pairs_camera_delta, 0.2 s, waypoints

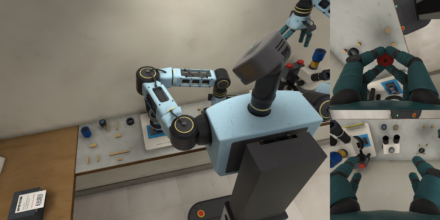R 529 -277 1001, 8 68 73, -98 19 -7, 101, tips 18 -59 131, 19 59 131, -19 59 131, -19 -59 131. L 252 19 1145, 9 67 74, -24 73 -64, 0, tips 20 8 130, 19 -7 129, -19 -7 129, -19 8 129. Base. Camera 1875, -8 -68 -73

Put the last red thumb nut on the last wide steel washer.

R: position x=+0 y=+0 z=+0 rotation rx=+0.0 ry=+0.1 rz=+0.0 thumb thumb_x=+0 thumb_y=-1 thumb_z=+0 index index_x=+0 index_y=+0 index_z=+0 middle middle_x=+0 middle_y=+0 middle_z=+0 ring ring_x=+0 ring_y=+0 ring_z=+1 | L: position x=-67 y=-23 z=-7 rotation rx=+0.0 ry=+2.6 rz=+3.8 thumb thumb_x=-1 thumb_y=+0 thumb_z=+0 index index_x=+0 index_y=+1 index_z=+0 middle middle_x=+0 middle_y=+1 middle_z=+0 ring ring_x=+0 ring_y=-2 ring_z=+0 | base forward=+0 left=+0 turn_left=+0.0
